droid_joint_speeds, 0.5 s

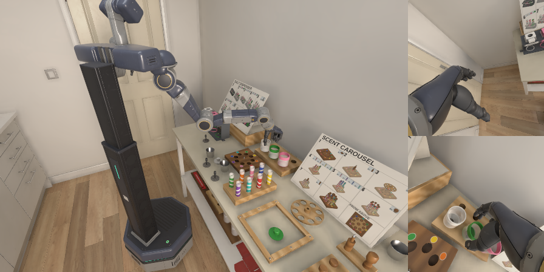R joints 47 40 13 53 14 -64 -38, 473 -619 144, -1 2 -100, 92 -40 -2, 66, tips 15 6 125, 24 88 126, 6 88 125, -10 40 66, -21 40 60. L joints -95 -67 142 121 77 -111 16, 352 367 465, 0 0 -100, -100 0 0, 96, tips 15 12 123, 21 -106 124, 4 -106 125, -13 -107 122, -28 -104 102. Torso joints 741. Base. Camera -565 -930 803, 68 53 -51, 60 -80 -4

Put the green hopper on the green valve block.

[0.05, 0.09, 0.02, -0.21, -0.09, 0.18, 0.09, 0.31, 0.000, 0.000, 0.000, 0.000, 0.000, 0.000, 0.000, 0.000, 0.000, 0.000, 0.000, 0.000, 0.000, 0.000, 0.000, 0.00, 0.00, 0.00, 0.00, 0.00, 0.00, 0.00, 0.00, 0.000, 0.000, 0.000, 0.000, 0.000, 0.000, 0.000, 0.000, 0.000, 0.000, 0.000, 0.000, 0.000, 0.000, 0.000, 0.000, 0.000, 0.000, 0.000]
